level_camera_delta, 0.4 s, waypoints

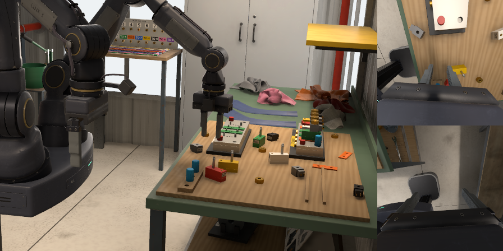R -192 358 1049, 0 100 0, -22 0 -98, 110. L 87 454 1546, 0 100 0, 93 0 -38, 34. Base. Camera 562, 1 27 96, 100 -4 0

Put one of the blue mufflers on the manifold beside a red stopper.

R500500499 L445507339500497500500 B500500500
